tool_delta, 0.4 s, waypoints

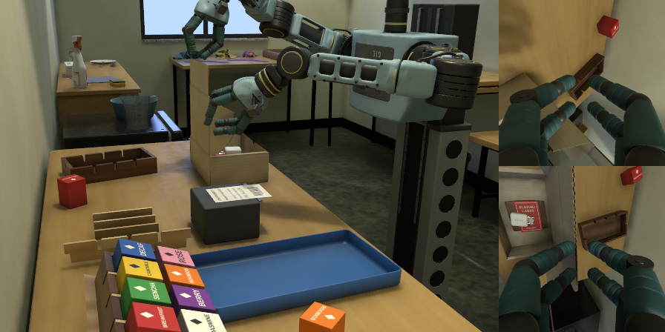R -127 114 1320, -36 93 -12, -88 -38 -30, 14, tips 18 -15 132, 19 15 131, -19 15 131, -19 -14 131. L -74 248 1117, -77 60 20, -63 -74 -21, 14, tips 19 15 131, 19 -15 131, -19 -15 131, -19 15 131. Base. Camera 1234, 0 30 95, 100 -1 0

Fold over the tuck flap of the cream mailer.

R500494509500500500486t500511500i500491501m500491501r500509500 L500500500500500500501t500501500i500500500m500500500r500500500 B500500500
